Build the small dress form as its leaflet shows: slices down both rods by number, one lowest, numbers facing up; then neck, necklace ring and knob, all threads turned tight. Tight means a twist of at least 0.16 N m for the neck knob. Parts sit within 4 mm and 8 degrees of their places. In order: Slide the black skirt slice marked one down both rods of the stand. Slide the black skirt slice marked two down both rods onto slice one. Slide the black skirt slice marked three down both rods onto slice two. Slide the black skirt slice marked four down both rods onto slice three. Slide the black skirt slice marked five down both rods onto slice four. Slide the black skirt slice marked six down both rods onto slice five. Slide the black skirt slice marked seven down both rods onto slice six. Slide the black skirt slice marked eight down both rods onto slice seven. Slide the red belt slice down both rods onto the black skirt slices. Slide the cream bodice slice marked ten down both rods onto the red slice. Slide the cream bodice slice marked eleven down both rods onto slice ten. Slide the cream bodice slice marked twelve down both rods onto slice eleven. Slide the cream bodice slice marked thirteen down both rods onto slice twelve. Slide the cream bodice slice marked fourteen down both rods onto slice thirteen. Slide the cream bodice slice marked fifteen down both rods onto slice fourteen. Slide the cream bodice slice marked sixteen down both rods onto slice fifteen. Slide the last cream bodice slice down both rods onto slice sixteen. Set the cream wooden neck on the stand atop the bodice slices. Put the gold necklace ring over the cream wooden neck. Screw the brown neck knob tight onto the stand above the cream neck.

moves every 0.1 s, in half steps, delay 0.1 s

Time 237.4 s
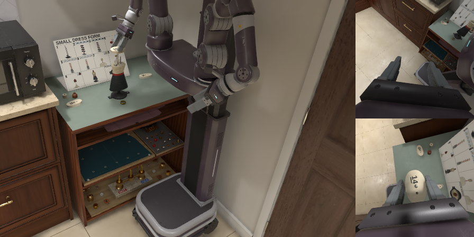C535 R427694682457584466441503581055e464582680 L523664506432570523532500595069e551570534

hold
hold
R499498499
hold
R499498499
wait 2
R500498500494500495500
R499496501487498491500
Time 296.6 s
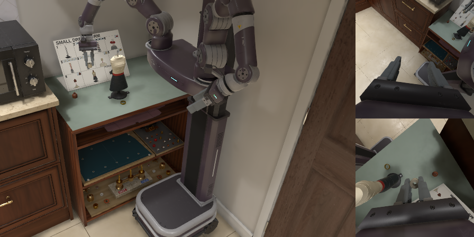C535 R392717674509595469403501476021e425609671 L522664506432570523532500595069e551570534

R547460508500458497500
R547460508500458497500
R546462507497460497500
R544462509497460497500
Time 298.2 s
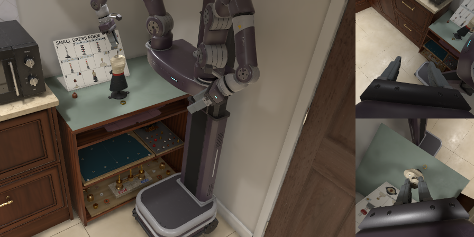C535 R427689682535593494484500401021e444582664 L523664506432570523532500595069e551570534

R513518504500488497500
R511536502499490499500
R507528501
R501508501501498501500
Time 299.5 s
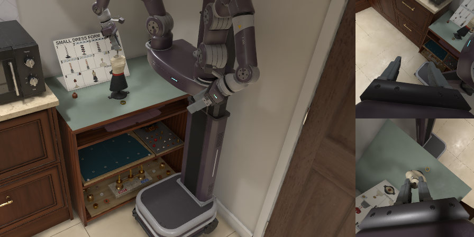C535 R429694684537593497493500400021e442584665 L523664506432570523532500595069e551570534

R500512500
R500514500
hold
hold
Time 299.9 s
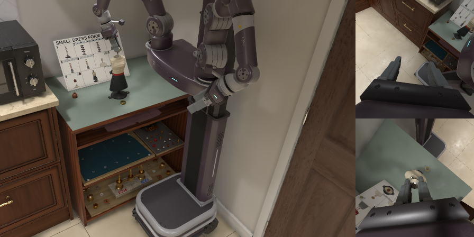C535 R429697684536593497493499400021e441586666 L523664506432570523532500595069e551570534

hold
R501512499
R501524499
R501528499
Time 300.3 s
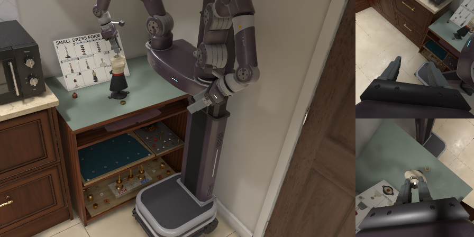C535 R429698684536593497493499400021e441587666 L523664506432570523532500595069e551570534

R501526499
R501518499
R501510499500500500517
hold
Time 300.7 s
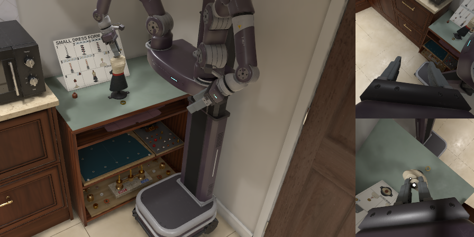C535 R429703684536593497493499400024e438590667 L522664506432570523532500595069e551570534

hold
R501498501
hold
hold
hold
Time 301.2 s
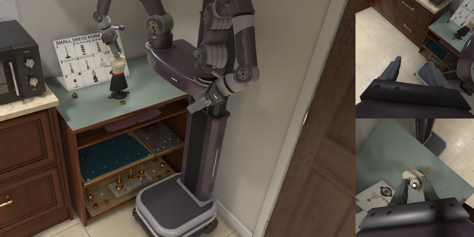C535 R429704684536593497493499400038e438591668 L523664506432570523532500595069e551570534

R493480499
R484460499
R479444494501496499500
R477442481501492499500
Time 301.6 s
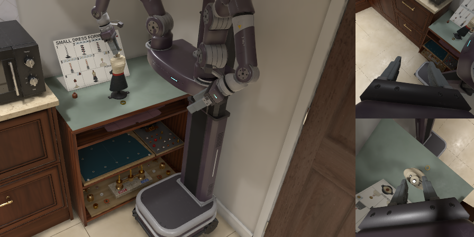C535 R427698684536593497493500400038e439588666 L523664506432570523532500595069e551570534

R486472451503482494500
R499508422504472490500
R510540413504468487500
R516558422502468486512
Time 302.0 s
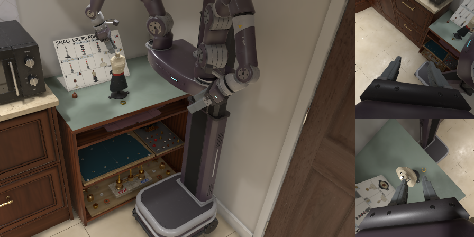C535 R425695672541591506509502400038e438585657 L523664506432570523532500595069e551570534

R521574440502468486500
R525586455504468487500e439566457 Le500502500
R526594475504468487500
R527600492502466489500
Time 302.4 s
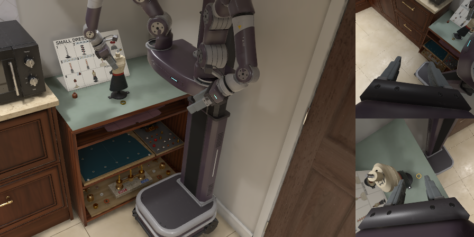C535 R429712660547586520533504406050e427596646 L523664505432570523532500595069e551570534

R526602502501466490500
R524600506501468490500
R524602509503468491500
R523598508503472494500
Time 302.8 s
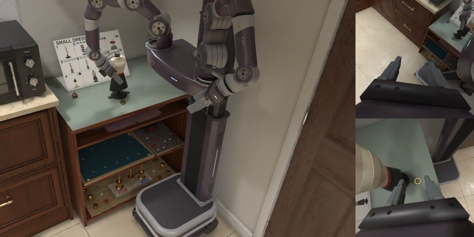C535 R434734660549581533554501416050e417616641 L523664506432570523532500595069e551570534

R517572505500480497500
R510546504500488500500
R507546504500492500500
R507554501500494500500
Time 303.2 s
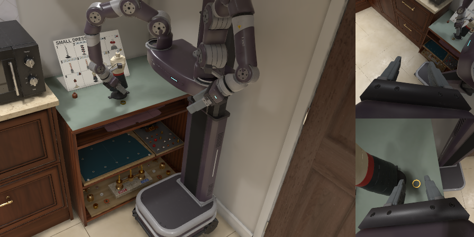C535 R436748661547579540565500424050e415633638 L522664505432570523532500595069e551570534

R504536501
R501512501
hold
hold
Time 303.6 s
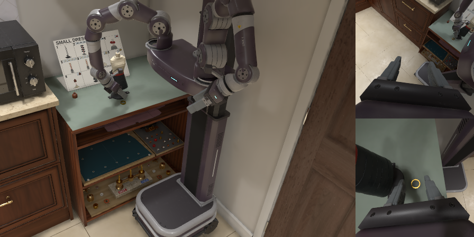C535 R437755662546579541567500425050e414641638 L522664505432570523532500595069e551570534

hold
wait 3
R504518504
R509538508
R510548512
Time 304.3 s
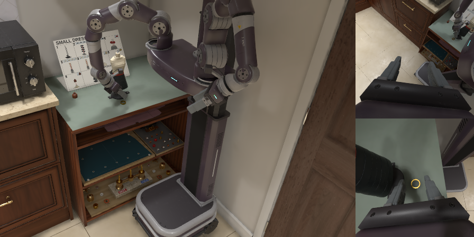C535 R437756662546579541567500425050e414642638 L523664505432570523532500595069e551570534

R509546511
R506536505
R501524501
R500512500
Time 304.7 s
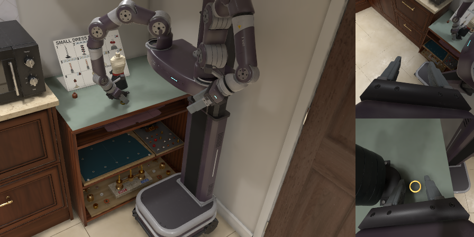C535 R439766664547578541566500425050e415652640 L522664506432570523532500595069e551570534

hold
hold
R500500500499500501460
R500500500499500501460
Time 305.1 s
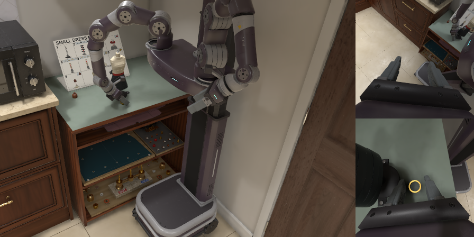C535 R439767664546579541566500425050e416653640 L523664505432570523532500595069e551570534

R503500500499500499461
hold
hold
hold
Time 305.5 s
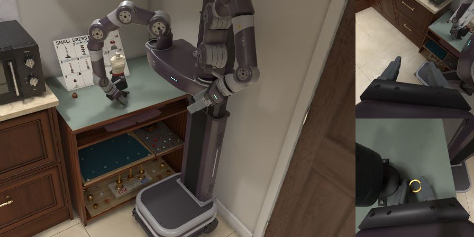C535 R439767664546579541566500425031e416653640 L523664505432570523532500595069e551570534

R501480501
R501456501
R500432500501498499500
R500418500501498496500
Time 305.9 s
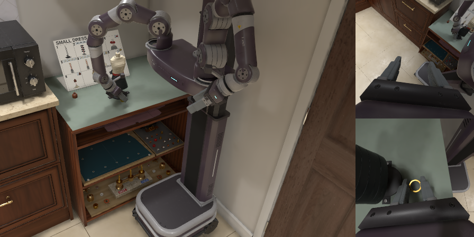C535 R439761664546579541567500426031e415648640 L522664506432570523532500595069e551570534

R499404501500496494500
R499394501500494494500
R500390503501494496500
R502392504501494496500
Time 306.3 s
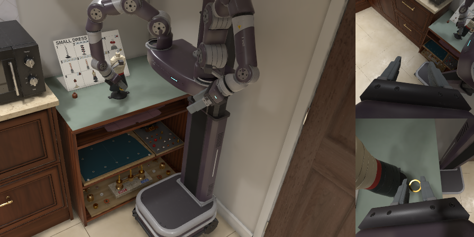C535 R438741664545578543570499428031e416629639 L522664506432570523532500595069e551570534

R503390506498492496500
R504390507498492496500
R503390511500492497500
R499394518501490499500
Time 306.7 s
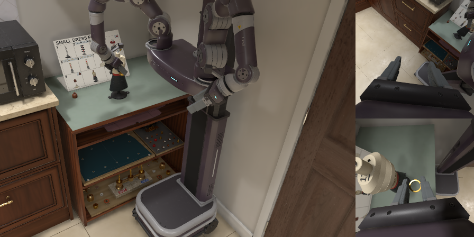C535 R438717665543578544574497433031e422607639 L523664505432570523532500595069e551570534

R488398533503490500500
R480406547503490500500
R474418563501490501500
R471430572501488501500
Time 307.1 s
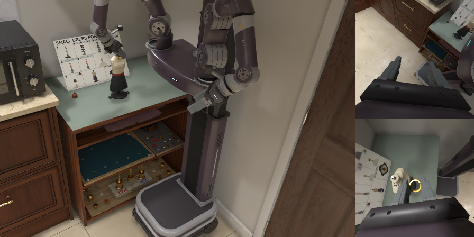C535 R435696672539579548579498439031e434588642 L523664505432570523532500595069e551570534

R475454559501490501500
R483480539
R488512527501496501500
R491534522
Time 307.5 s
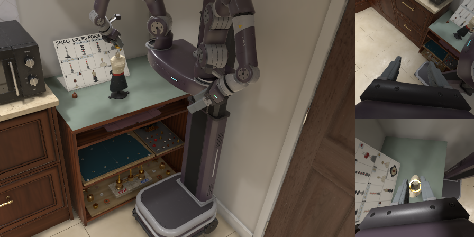C535 R431689683535579550582499443031e440581647 L523664506432570523532500595069e551570534

R495526511
R499510504
hold
hold
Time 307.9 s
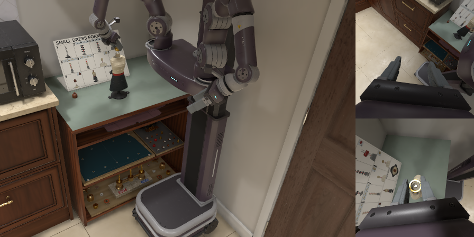C535 R430694686535579551583500444031e437585650 L522664506432570523532500595069e551570534

hold
hold
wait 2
R500504500
R500508500
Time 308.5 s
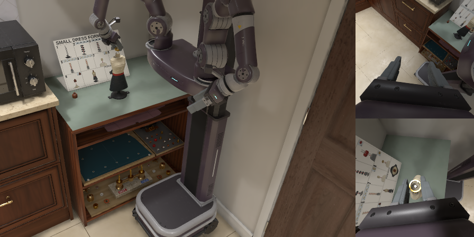C535 R430694686535579551583500444031e437585650 L523664506432570523532500595069e551570534

R500514500
R500516500
R501514501
R501512501
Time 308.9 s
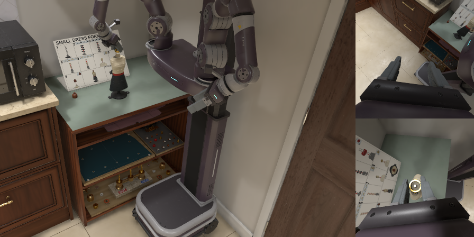C535 R430697686535579551583500444031e435587650 L523664506432570523532500595069e551570534

R501510501
R500510500
R500506500
hold
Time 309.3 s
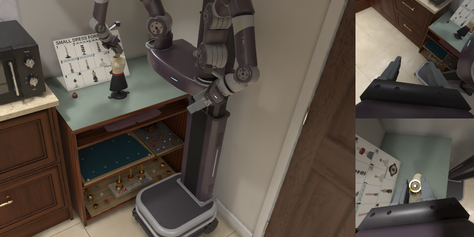C535 R430699686535579551583500444031e433589651 L523664506432570523532500595069e551570534

hold
R501510499
R501520499
R500518500
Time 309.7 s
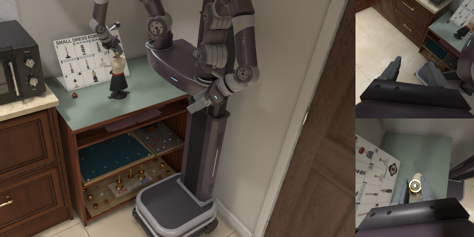C535 R430700686535579551583500444031e433590651 L523664506432570523532500595069e551570534

R501510501500498500517
hold
hold
R501498499
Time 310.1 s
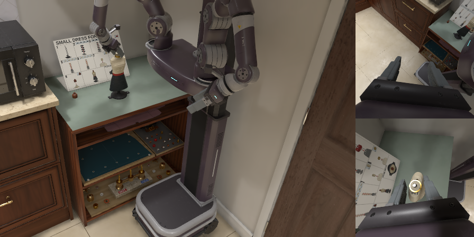C535 R429703686534579551583500445048e431593651 L522664506432570523532500595069e551570534

hold
hold
hold
R493482490
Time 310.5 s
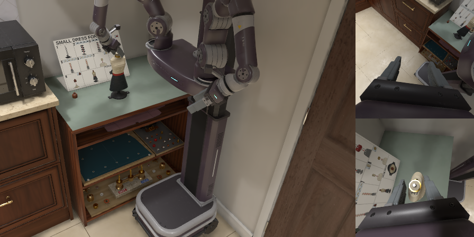C535 R430703686534579551583500445048e431593651 L523664506432570523532500595069e551570534

R484464479
R471456467499500501500
R456462462494498503500
R431498468486492503500
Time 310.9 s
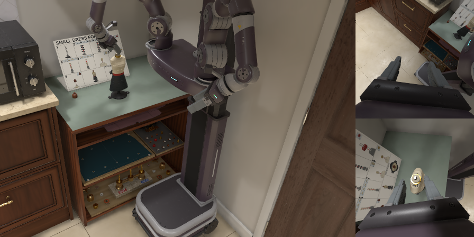C535 R425696680533580550583500445048e433588647 L523664506432570523532500595069e551570534

R412540477477488504500
R403566486473486505500
R406576492472484507500
R411578493472484509500
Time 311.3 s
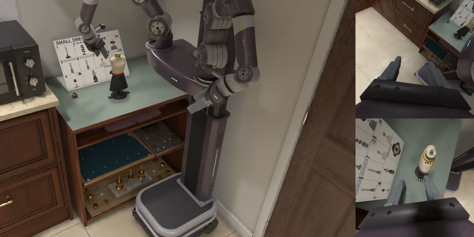C535 R406705676528588540588494453048e427593647 L523664505432570523532500595069e551570534

R413580493473484511500
R415582494473482511500
R418584494474482514500
R419586493475482515500
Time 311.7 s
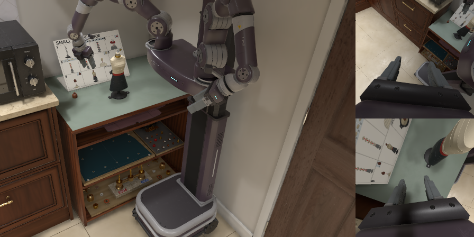C535 R388722674519595524593490466048e417609651 L523664506432570523532500595069e551570534

R422586493475482515500
R425590492474482516500
R433590492475484518500
R454568493483488515500
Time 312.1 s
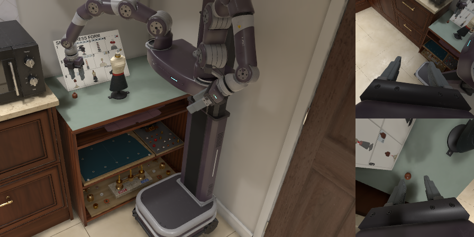C535 R371741672508599508598494479048e411629656 L522664506432570523532500595069e551570534

R477544495492492512500
R490548496495494509500
R493558496495496506500
R496542499496498504500
